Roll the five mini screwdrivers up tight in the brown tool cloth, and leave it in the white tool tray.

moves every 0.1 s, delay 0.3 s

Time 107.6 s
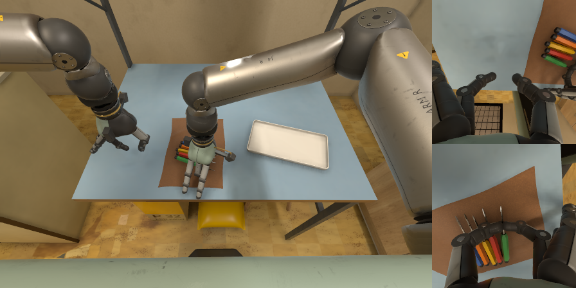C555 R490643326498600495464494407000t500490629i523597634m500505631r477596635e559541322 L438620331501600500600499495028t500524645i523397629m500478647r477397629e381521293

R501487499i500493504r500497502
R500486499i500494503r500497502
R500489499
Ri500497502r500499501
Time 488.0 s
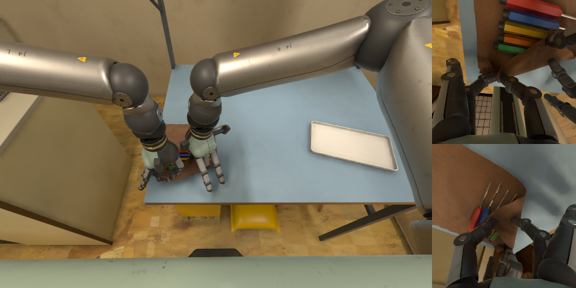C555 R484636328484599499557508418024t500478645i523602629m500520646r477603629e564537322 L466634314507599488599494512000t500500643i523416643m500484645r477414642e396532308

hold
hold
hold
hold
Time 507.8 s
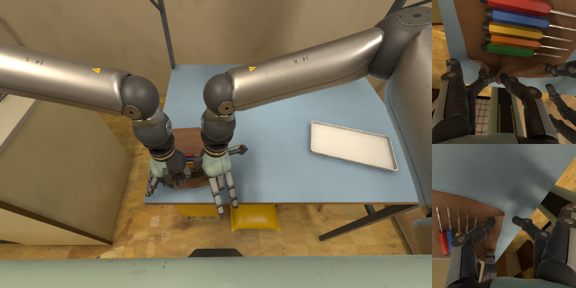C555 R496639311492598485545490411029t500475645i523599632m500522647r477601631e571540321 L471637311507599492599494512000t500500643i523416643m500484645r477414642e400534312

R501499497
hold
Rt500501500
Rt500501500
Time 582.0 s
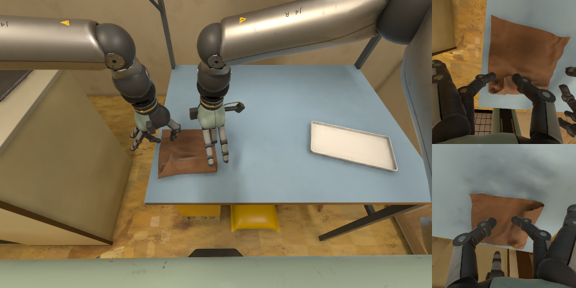C555 R494625346491600502533505406026t500477645i523602629m500521647r477603629e564524319 L459625343507600506599493511028t500524645i523400632m500478646r477403634e393528306

R499499505503482498500 L498501510498500501500
R499499506502482498500 L498500511
R499500506502482499500 L498500511499500501500
R499500505503482499500 L499501510498500501500
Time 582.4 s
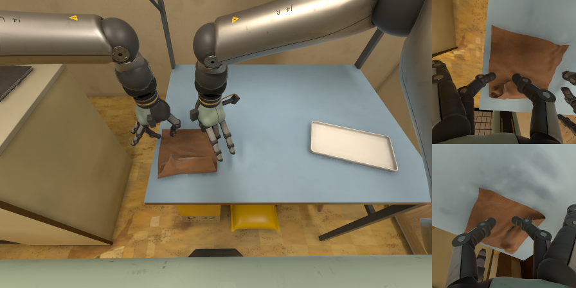C555 R493625348493600504555507417028t500476645i523602629m500522647r477603629e560521318 L458625347506600503599493512028t500524645i523400632m500478646r477403634e395528307

R501500506503482498500 L499501510
R500500506503482498500 L498500510499500500500
R499500505503482499500 L498500510498500501500
R500500506503482498500 L498501510498500501500
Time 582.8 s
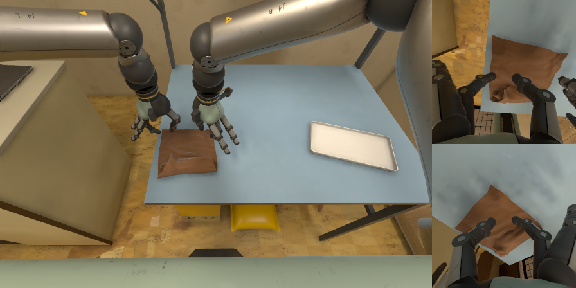C555 R493626351495600506578508438028t500476645i523602629m500522647r477603629e557519317 L457626353506600500599495512028t500524645i523400632m500478646r477403634e399529309

R500499506503482498500 L499501510
R500499505503483499500 L500502509499500500500
R500500506503483499500 L500503508498500501500
R500500506502482498500 L500503506
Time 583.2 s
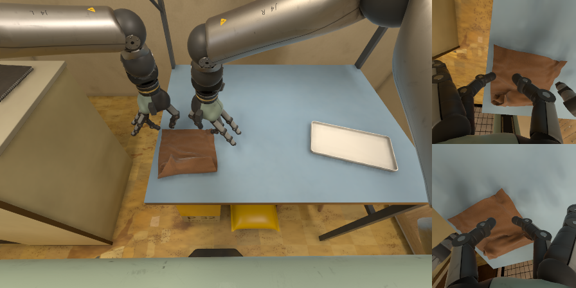C555 R492626355496600509592507462028t500476645i523602629m500522647r477603629e554517316 L456627358505600497599496512028t500524645i523400632m500478646r477403634e402529311

R500500506502482498500 L500504504
R499500505503482499500 L500505502
R499501505503483499500e498505502 L501505501
R499504505502487499500e497508503 L502505501
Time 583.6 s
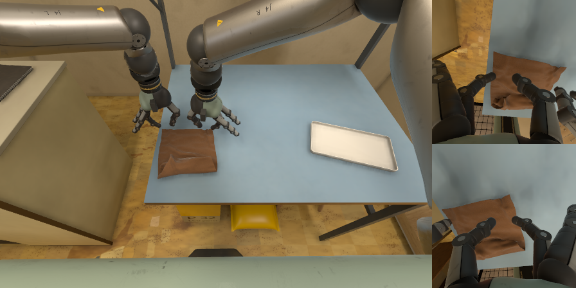C555 R492626358496599511599505488028t500476645i523602629m500522647r477603629e551516315 L456628361504600495599497512028t500524645i523400632m500478646r477403634e405530313

R499509505501492499500e494509503 L502506502
R499512505501496499500e492512504 L501506502
R498513504e494517506 L501505501
R499509501e497514505
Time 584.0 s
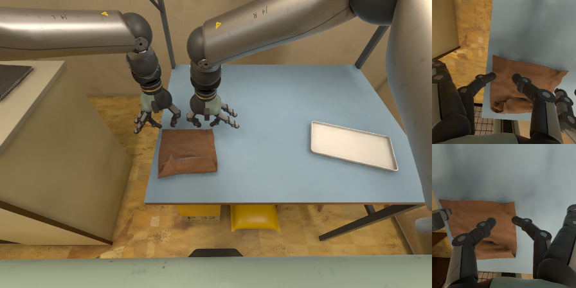C555 R491628361495599513599504510028t500476645i523602629m500522647r477603629e550516316 L456631362504600495599497512028t500524645i523400632m500478646r477403634e406532314

L501500499500500501500
R501499499
hold
R501500500 L501500499
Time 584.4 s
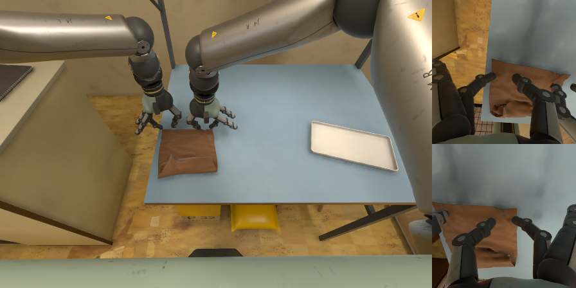C555 R490633362496599513599503512028t500476645i523602629m500522647r477603629e548521317 L456633363504600495599497512028t500524645i523400632m500478646r477403634e407533314

R501506501500503500500 L501505501500504500500
R501511501500506500500 L501511503500507500500
R501512501500506500500 L501512503500506500500
R501509500 L501509501500504500500
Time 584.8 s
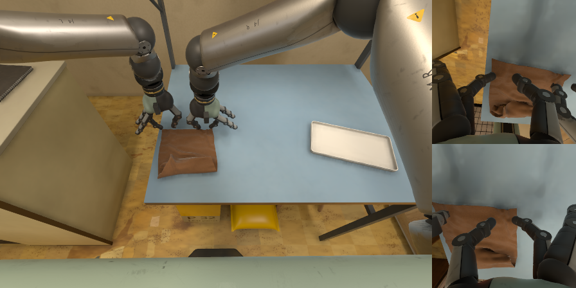C555 R490633362496599514599503512028t500476645i523602629m500522647r477603629e548521317 L456633363503600495599497511028t500524645i523400632m500478646r477403634e408533315

R500506499 L501506500
R500505498e499510503 L501505499
R501503499e500509503
Re500504501
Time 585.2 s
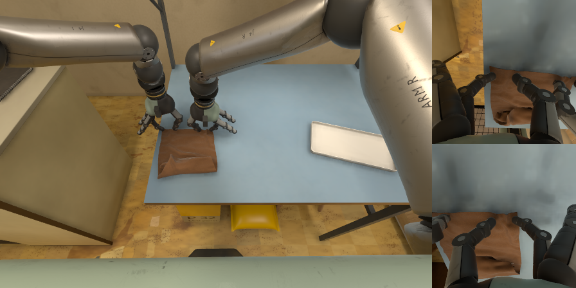C555 R490638363497599514600503505028t500476645i523602629m500522647r477603629e547525318 L456638364503600495600497503028t500524645i523400632m500478646r477403634e410536316

hold
hold
hold
hold
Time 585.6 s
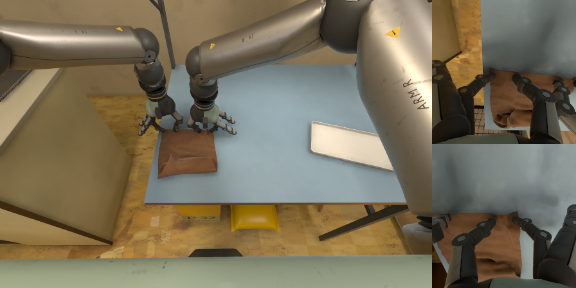C555 R490639363497599514600503505027t500476645i523602629m500521647r477603629e547527319 L456640365503600495600497503028t500524645i523400632m500478646r477403634e410536316

R501500499 L501500499
R501501499 L501502499
R501502499 L500503499
R500503499m500501500 L501503499
Lm500500501
R500502499500500500500 Lt500499500i500497498r500494495
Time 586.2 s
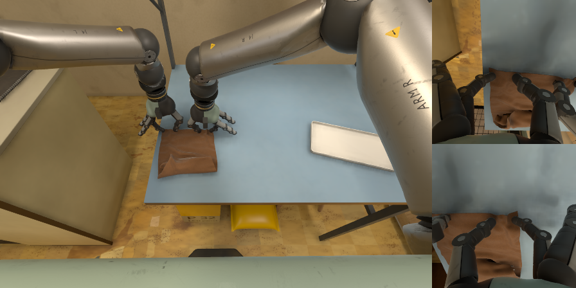C555 R490639363497599514600503505027t500476645i523602629m500521646r477603629e547527319 L456640365503600495600497503028t500524645i523400632m500478646r477403634e411537317

Rm500501501 Lt500496499i500498499m500505499r500495496
R500503499 Lt500493498i500502502m500510498r500499499
Lt500492498i500507506m500511497r500505504
Li500508507m500507498r500507506
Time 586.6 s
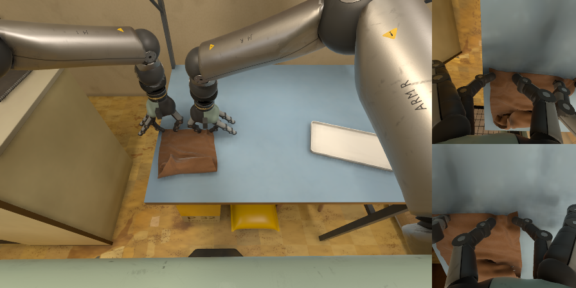C555 R490639364497599514600502505027t500476645i523602629m500521646r477603629e547528319 L456640365502600495600498503028t500523645i523399631m500478646r477401633e411537317

Rt500502500i500499501m500498500r500499501 Lt500496499i500507506m500502500r500506505
Rt500505499i500496504m500493499r500496504 Lt500498500i500504503m500498501r500505504
Rt500508498i500494505m500490497r500494505 Lt500499501i500501500m500497502r500501501
Ri500494505r500494505 Li500497498m500497502r500498498
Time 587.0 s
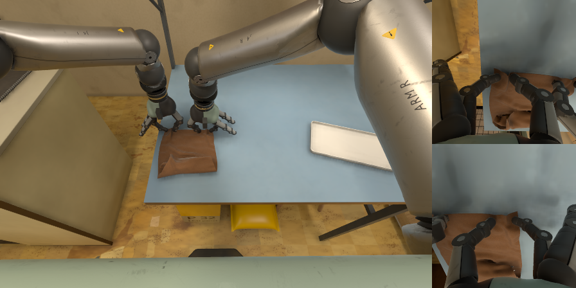C555 R490639364497599514600502505028t500476645i523602629m500521646r477603629e547528319 L457640365503600495600497503013t500518643i523405636m500487643r477404635e411537317

Ri500494505m500494499r500494505 Li500495496r500496497
Rt500497501i500505495m500509503r500505496 Li500493495r500496497
Li500494495r500495496
Rt500495502i500505496 Li500494495m500497501r500495496
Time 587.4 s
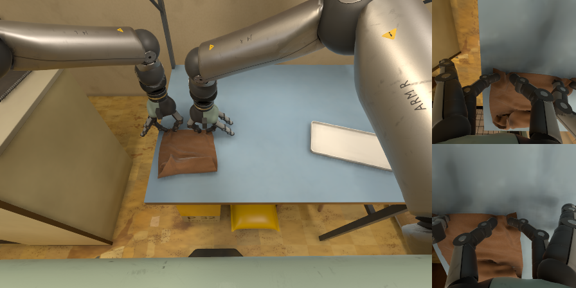C555 R490640364497599514600503505015t500480644i523597634m500513643r477597634e547528319 L457640365503600495600497503015t500519644i523409639m500486645r477407637e411537317

R502502499t500495502i500502498m500507502 Lt500499500
Ri500503497m500507502 Li500495496r500496497
Ri500503497m500507502
Rt500496501m500507502 Li500495496r500498498
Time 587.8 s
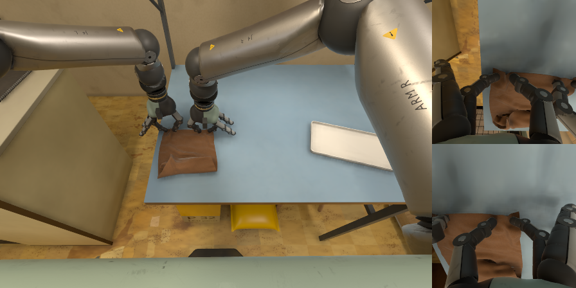C555 R490640364497599514600503505022t500478644i523599632m500518645r477602630e547528319 L457640365503600495600497503015t500518644i523405636m500485645r477403634e410537317

Rt500496501m500507502 Lr500498498
R501503499500500499500 L498502499500500500500
R501503499500501497500t500496501m500507502 L498502498500500498500i500499499
R500503499500501496500m500508502 L498503498
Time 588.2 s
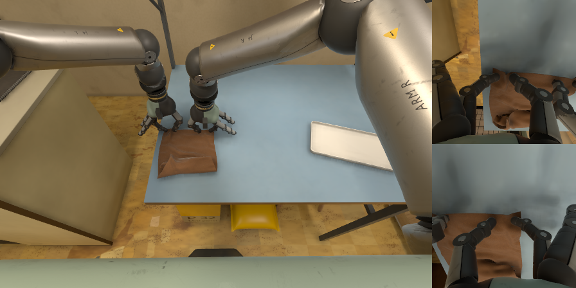C555 R490639364497599514600503505025t500477645i523602629m500520646r477602629e547528320 L457640365503600495600497503015t500518644i523400632m500485645r477401633e411537317

R500503499t500496501m500507502 L499503499500500499500
R501503499 Lt500499500m500496502r500496497
hold
hold
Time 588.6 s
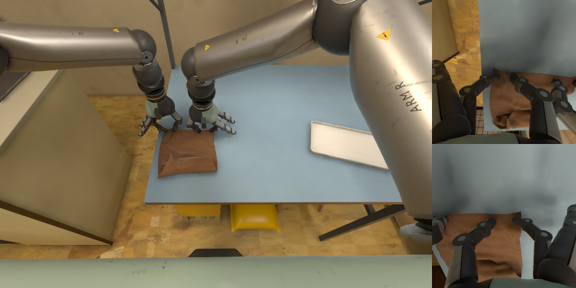C555 R490639364500599514600499504028t500477645i523603629m500523647r477602629e545528319 L457640365506600495600494503015t500519645i523400632m500486645r477402634e409538317

Rm500504502
hold
hold
Rm500504501
R500503499t500502500m500497500 Lt500494498m500504499r500501501
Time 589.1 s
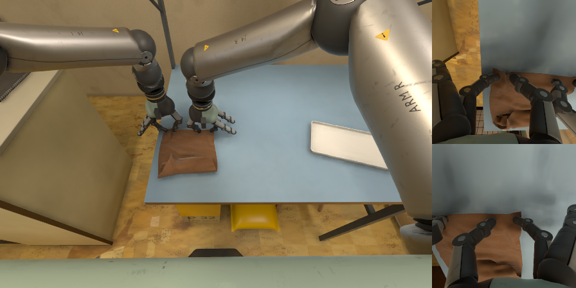C555 R490639364500599514600499504029t500476645i523603629m500523647r477602629e544528319 L457640365506600495600494503016t500519645i523401632m500486645r477399630e409538317

R499503499t500504500m500494500 L500503499t500486494i500501500m500517493r500503502
Rt500505500 L501503499t500477489i500503503m500529485r500505505
R498502499m500494499 Lt500475488i500506504m500530482r500506505
R498503499t500505500m500494499 L501501499t500478489i500505504m500524485r500506505
R498503499t500505500m500494500 L501502499i500505504r500506505
R499502498t500504500 Li500507504r500507505
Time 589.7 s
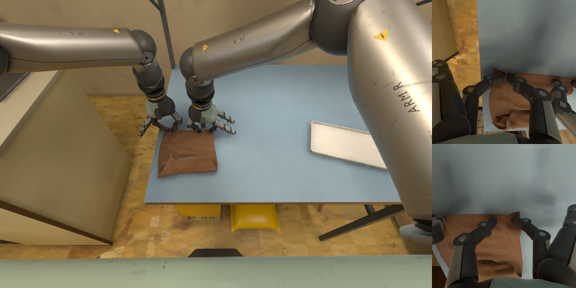C555 R490639364500599514600499504024t500478645i523603629m500520647r477602629e544528319 L457641365506600495600494503000t500513642i523403634m500496641r477402633e409538317

R499502498t500504500m500496500 L501503499i500504503m500525485
R500503499t500504500m500495500 Li500503502
R500503499t500504500m500495500 Li500504502r500502501
Rt500504500m500495500 Li500501501r500502501
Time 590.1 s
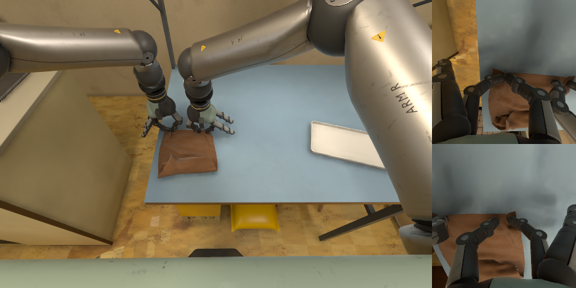C555 R488639364500599514600499504013t500483645i523603629m500514647r477602629e543528319 L457641365506600495600494503000t500511642i523410639m500495641r477408638e409538317

Rt500504500m500495500 Li500501501r500503501
Rt500504500m500495500 Li500502501r500504502
Rt500505500m500495500 Li500499499r500504502
Rm500495500 Lr500505503
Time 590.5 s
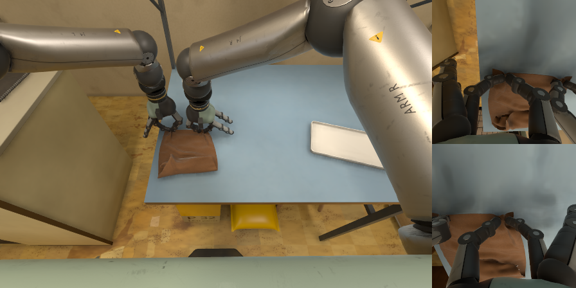C555 R488639364500599514600499504006t500486645i523603629m500509647r477602629e543528319 L457641365506600495600494503000t500511642i523414642m500495641r477412641e409538317

Rt500501499m500498499 Li500500499r500505502
Rt500511495i500498502m500484492r500499501 Li500503501
Rt500521489i500494505m500471481r500496503 Li500504502r500502501
Rt500528484m500462471r500493506 Li500506503r500502501
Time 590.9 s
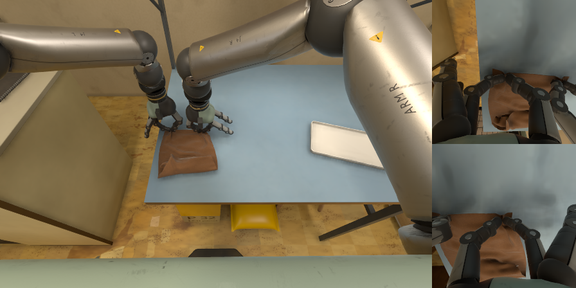C555 R487639364500599514600500504000t500487645i523603629m500505647r477602629e543528319 L458641365506600495600494503000t500511642i523413641m500495641r477417643e409538317

Ri500494505m500463472r500493506 L501502499i500506503
R504501498i500494505r500494505 L501500498
R503497497t500525486i500494505m500468475r500494505 L502496497500500501500i500503501
R502493496500500501500t500523487i500493505m500469476r500494504 L502491495500500502500t500479489
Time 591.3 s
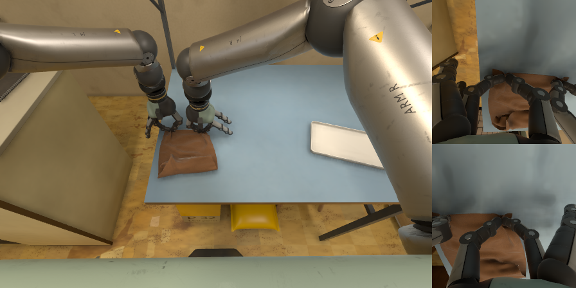C555 R488639364500599514600500504000t500488645i523598633m500502646r477599632e543528319 L458641365506600495600494503000t500511642i523417643m500495641r477420644e409538317

R502488493501499502500t500518491i500493504m500476484r500494504 L501487494
R503485492501499502500t500513495i500494504m500483490r500495503 L501484492501500502500
R503486492501500502500t500515493i500494503m500479487r500495503 L501484490
R502491494t500518491i500494503m500475484 L500489493501500501500t500478489m500526484
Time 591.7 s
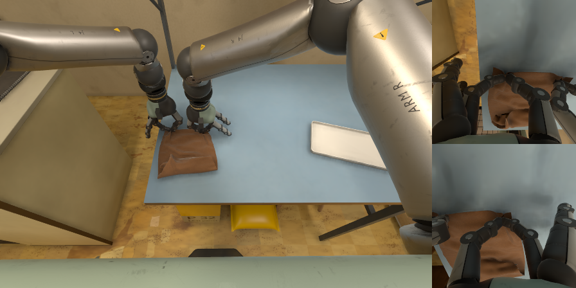C555 R488638362500599514600500504000t500490644i523592638m500500645r477592638e544527318 L458639364505600495600495503000t500511642i523422645m500495641r477422645e409537316

R502496497500500501500t500521489i500497502m500471480r500496502
Rt500523488i500496502m500469478
Rt500525485m500466474r500498501 Lt500478488
Rt500520489i500496502m500472480r500495503 Lm500527483
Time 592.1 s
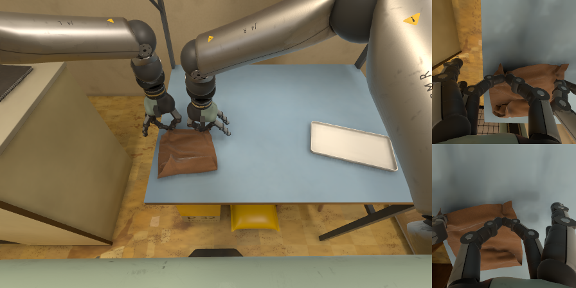C555 R489633360497599516600502505000t500490644i523584642m500501645r477586642e548523318 L457633361503600497600497503000t500511643i523422645m500495642r477422645e407533315

R500500499t500517491i500497502m500476484r500494503
R499501500500499500500t500508495i500505498m500488491r500502499 L501501500499499499500
R498501502500498499500t500494499i500516490m500508499r500511493 L501503502499499497500
R498502503500498499500t500485501i500517489m500521502r500520487 L501504503499499497500
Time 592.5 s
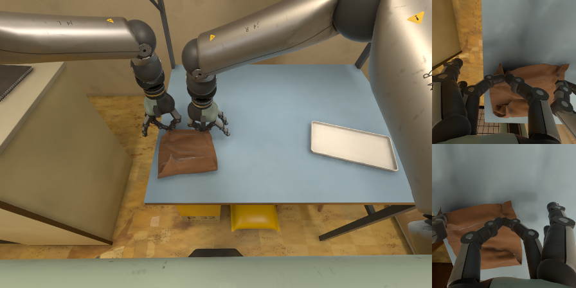C555 R489633360497599515600503505000t500490644i523580644m500501645r477583643e549523318 L457634361503600496600497503000t500511643i523422645m500495642r477422645e407533314

R498502503499498499500t500484501m500522503 L500503502499498497500
R498501503499498499500t500488501i500508494m500516502r500512491 L501503502498498497500
R498501503500498499500i500506495r500507494 L501503502498499497500
R498501502500498500500t500499500m500501500 L501503502499499497500
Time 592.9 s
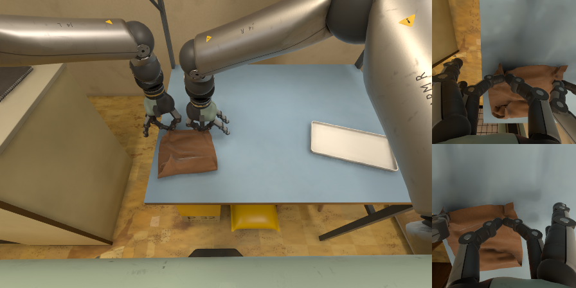C555 R488634361497599515600502507003t500487643i523591638m500507645r477589639e547523318 L458635362506600495600494504000t500511643i523422645m500495642r477422645e407535315

R498501502500498500500i500504496 L501503502499499497500
hold
Ri500502498m500499500
Rt500501500i500504496
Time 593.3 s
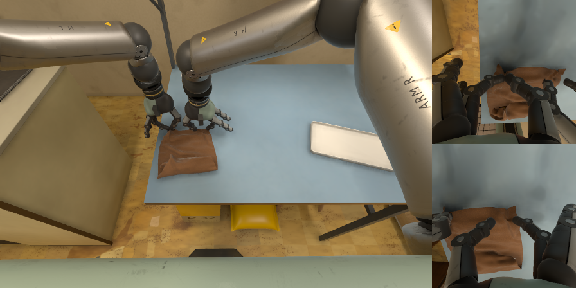C555 R487635362498599514599501510030t500475644i523600632m500523647r477602630e544525318 L458637363511599493599490507000t500511643i523422645m500495642r477422645e406537315

Ri500504496
Rt500502501m500499500
Ri500504496
R501500500i500504496 L500500499500500499500
R500503501500499499500 L499500499499499497500
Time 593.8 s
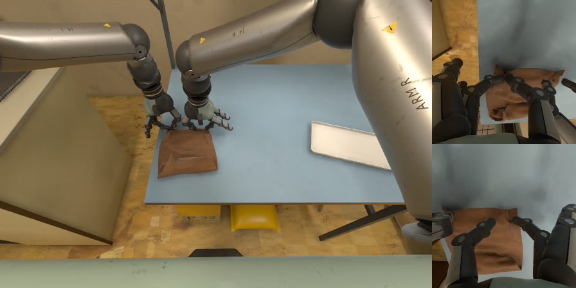C555 R486635363498599514599500511028t500476644i523600632m500522647r477603629e544525318 L458637364512599492599488507000t500511643i523422645m500495642r477422645e406537315

R500506502e495510502 L498499499499499495500
R500506501e498514504
R501505500e500513504 L500499499500500498500
R501504500 L502499498
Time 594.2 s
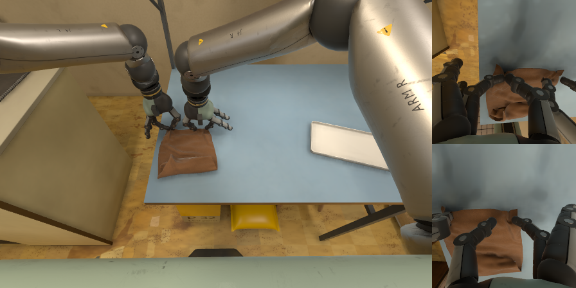C555 R486636363499599514599499512026t500478645i523600632m500521647r477603629e543526318 L457637364515598491599485508000t500511643i523422645m500495642r477422645e405538315

R501504499
hold
hold
R501499499
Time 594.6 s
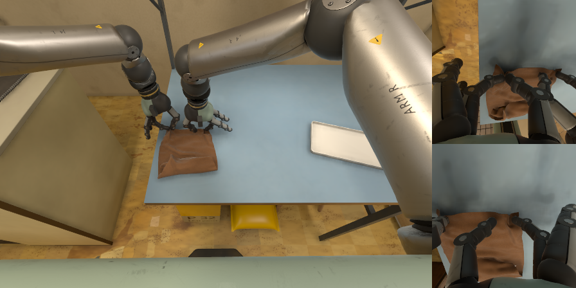C555 R486639364499599514599499512026t500478645i523600632m500521647r477603629e543530319 L457637364518598491598482509000t500511643i523422645m500495642r477422645e403539314

R501500499
R501501499
R501502499
R501503499
R502503500500500499500t500499500
Rm500499500
R502502499
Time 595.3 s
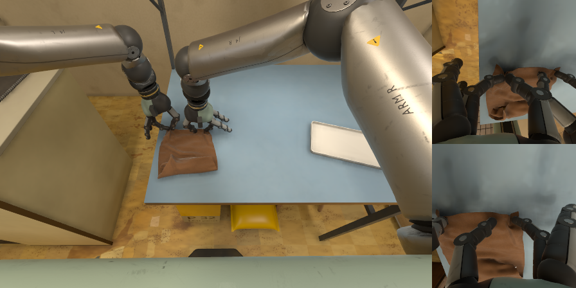C555 R486639364499599514599500512026t500478645i523600632m500521647r477603629e543530319 L457637364518598491598482509000t500511643i523422645m500495642r477422645e403539314

Rt500499500
hold
hold
R501502499500500500500t500499500
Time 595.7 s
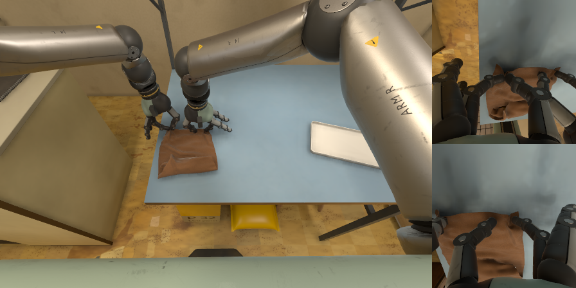C555 R486639364499599514599499512026t500478645i523600632m500521647r477603629e543530319 L457637364518598491598482509000t500511643i523422645m500495642r477422645e403539314

R501503499500500501500
R502502499500500502500
R502502499500500502500
hold
R500502499
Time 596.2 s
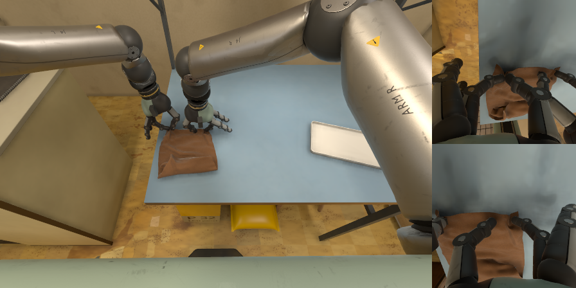C555 R486640364498599514599500512026t500477645i523600632m500521646r477603629e543530319 L457637364518598491598482509000t500511643i523422645m500495642r477422645e403539314

hold
Rm500501500
Rt500500501
Rt500501500i500503497m500499500
